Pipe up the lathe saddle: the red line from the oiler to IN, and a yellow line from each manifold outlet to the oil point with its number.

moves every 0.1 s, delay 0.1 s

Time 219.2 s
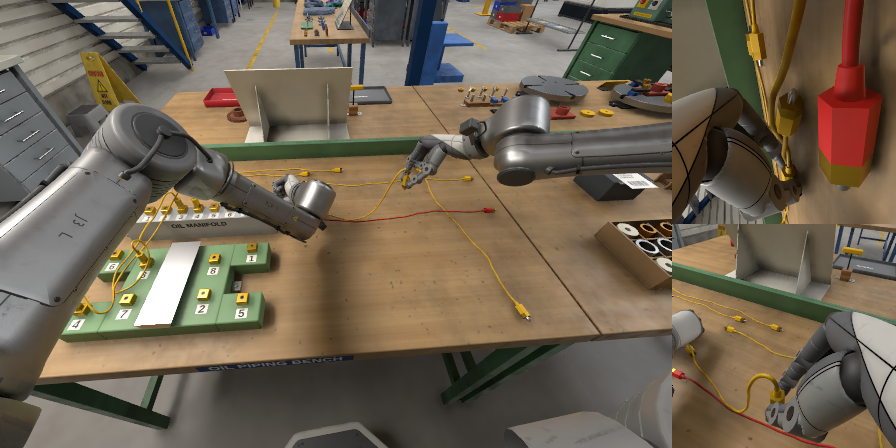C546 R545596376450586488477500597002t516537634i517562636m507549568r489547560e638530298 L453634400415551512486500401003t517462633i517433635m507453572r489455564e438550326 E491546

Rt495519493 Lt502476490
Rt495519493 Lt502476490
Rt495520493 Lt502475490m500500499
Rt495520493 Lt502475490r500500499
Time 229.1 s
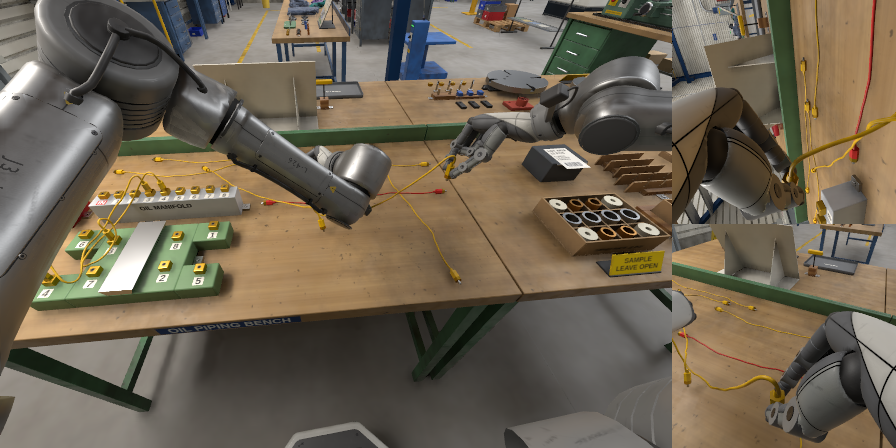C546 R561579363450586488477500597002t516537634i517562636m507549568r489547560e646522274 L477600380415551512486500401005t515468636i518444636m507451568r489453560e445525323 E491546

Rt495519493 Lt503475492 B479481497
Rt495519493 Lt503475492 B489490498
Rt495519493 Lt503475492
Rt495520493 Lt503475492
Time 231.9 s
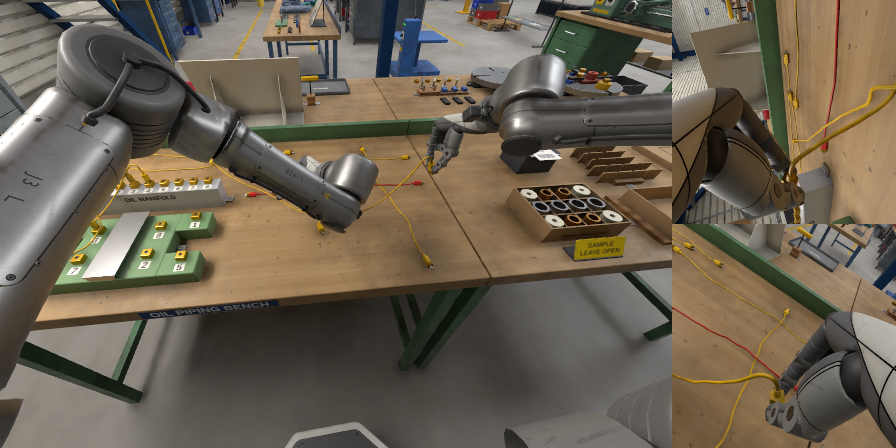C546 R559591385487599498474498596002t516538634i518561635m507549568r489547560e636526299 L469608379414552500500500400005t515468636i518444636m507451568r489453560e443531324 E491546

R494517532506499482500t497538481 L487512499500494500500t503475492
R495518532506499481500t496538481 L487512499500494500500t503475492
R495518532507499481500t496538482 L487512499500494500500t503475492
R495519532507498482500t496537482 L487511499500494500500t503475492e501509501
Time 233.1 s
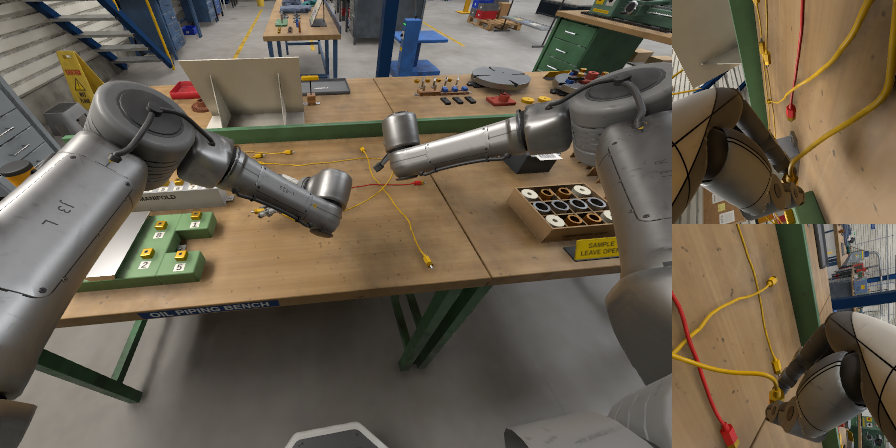C546 R556617426561576523466499594001t517538634i519561636m507549568r489547560e596543336 L453624380417551479524500403005t515468636i518445635m507451568r489453560e440544325 E491546

R493521518506498484500t494538481e463528513 L487508504500497500500t503474492
R494519515505499486500t494538481e466528509 L488508503t503476492i504520492
R495519512504499489500t493537481 L491509502500498500500t502476492
R496518508503499492500t493537481 L494511500t502477492i504521491
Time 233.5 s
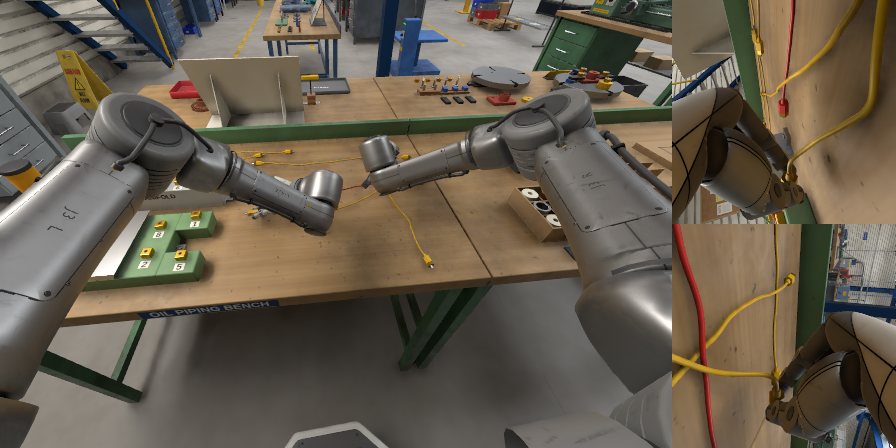C546 R554626434576558529465500594001t517538634i519561636m507549568r489547560e581552341 L448628382418551476528500404004t516467635i518443636m507451568r489453560e439548325 E491546

R499515503t493537482 L497510499t502477493
R500512500t493535483i505465480 L498508499t502477492
R500507499t492528489i503472487m500500499r500500499 L499505499t502477493
R499503498t494520493i502481492 L499503499t502477493
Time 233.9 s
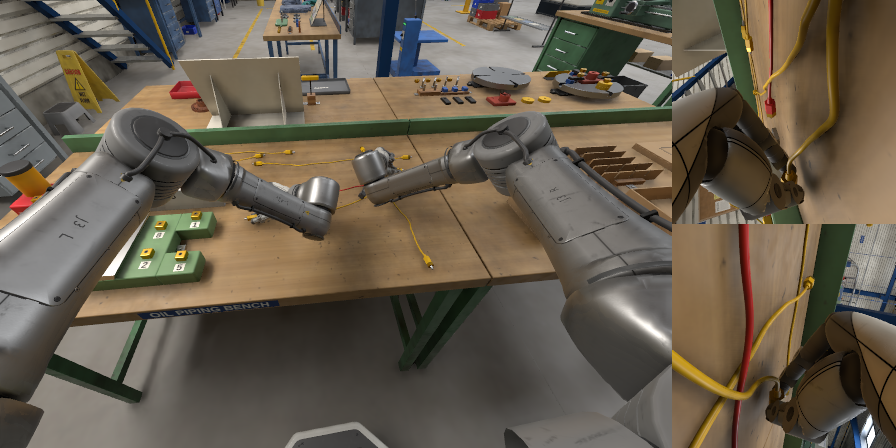C546 R553633437580552531464500593001t517538634i519561636m507549568r489547560e575560341 L446633383418551475529500404004t516467635i518443636m507451568r489453560e439552325 E491546

Rt494519494i501482493 Lt502477493
R500500499t495523492i502478491 Lt502477493
Rt494520493i503482493 Lt502477493
Rt495520493m500500501 Lt502477493
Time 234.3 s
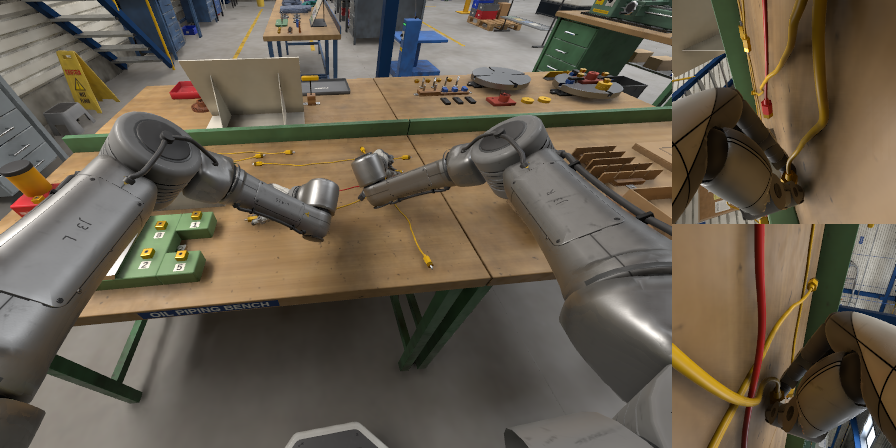C546 R553634437580552531464500593002t516537634i517562636m507549567r489547559e575561342 L446634383418551475529500404004t516467635i518443636m507451568r489453560e439553325 E491546

Rt495520493r500500501 Lt502477493
Rt494520493 Lt502477493
Rt494520493 Lt502477493
Rt497511497i502489497 Lt501487497i502512496
Rt500501500i500499500r500500499 Lt500499500i500501500
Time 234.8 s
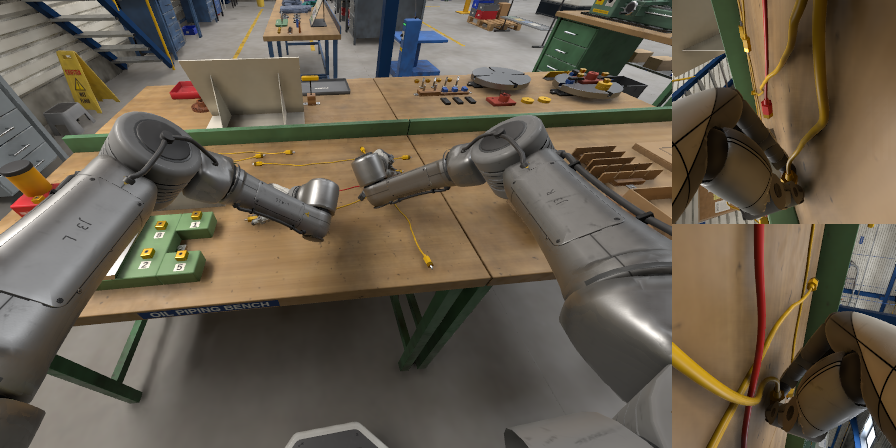C546 R553634437580552531464500593002t516537634i517562636m507549568r489547560e575561342 L446634383418551475529500404004t516467635i518443636m507451568r489453560e439553325 E491546

Rt500499500i500501500 Lt500501500i500499500
hold
Rt500500499i500500499 Li500499500
Rt500499500i500501500 Lt500499499i500497500
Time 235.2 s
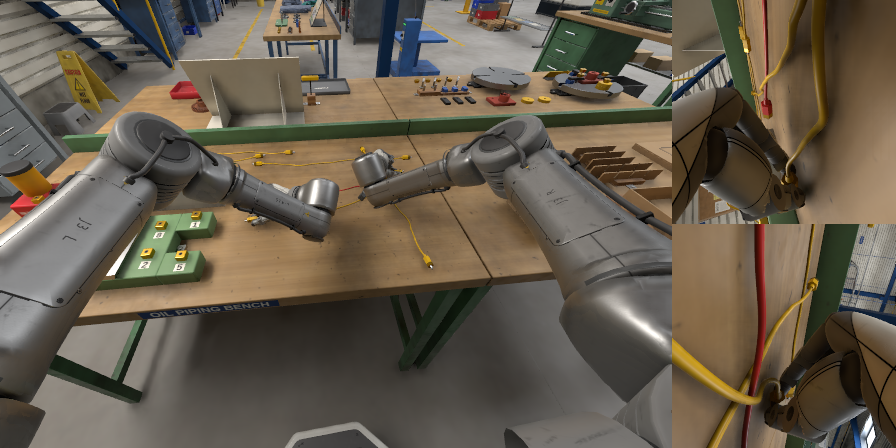C546 R553634437580552531464500593005t516535635i517563636m507549568r489547559e575561342 L446634383418551475529500404007t515470636i518443636m507451568r489453560e439553325 E491546

Rt499496500i499505500 Lt500502499i499493499
Rt499494500i499509500m500499505r500498505 Lt500504499i498482499m500501505r500502505
Rt499496500i498508499m500500505r500499506 Lt499505499i498480497m500502508r500503507
Rt500499500i499503500m500499505r500497508 Lt500501499i499488499m500501505r500503507
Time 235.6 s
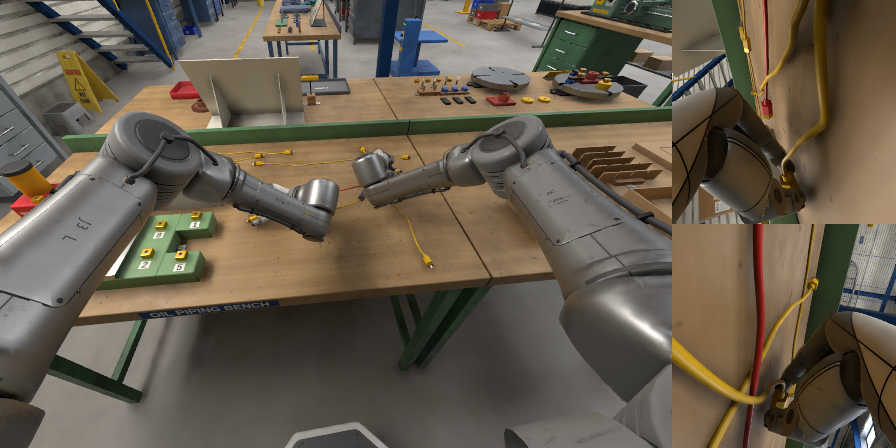C546 R553634437580552531464500593011t515531635i517568636m507549569r489546561e575561342 L446634383418551475529500404012t515472635i517437635m507451569r489454562e439553325 E491546

Rm500497505r500498507 Lt500498500i500500501m500500502r500501505
Rm500498505 Lt500496500i500505501m500500502r500501504
Rm500499504
Rr500500501 Lt500497500m500500502
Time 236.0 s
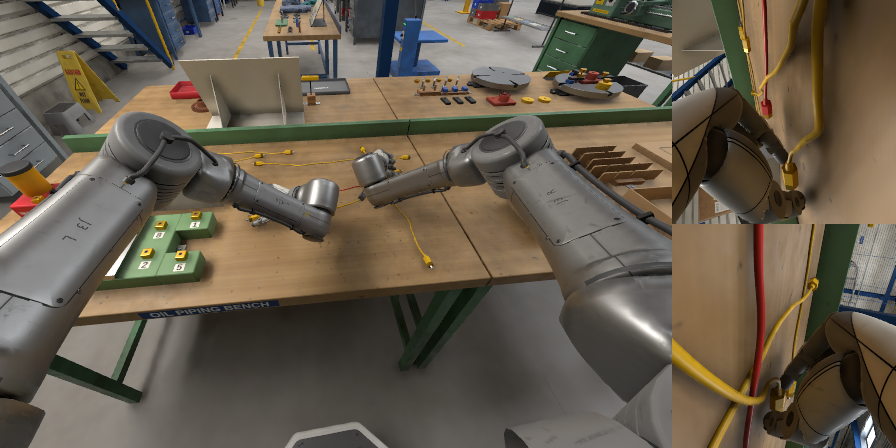C546 R553634437580552531464500593013t515530635i516572636m507546576r489544570e575561342 L446634383418551475529500404017t515472634i516427635m507453575r489456570e439553325 E491546

Rm499500502 Lm500500502
Rm499501502 Lm500500502
Lm499500502
Lm499500502
Lm500500502
hold
R499497498 L499497498
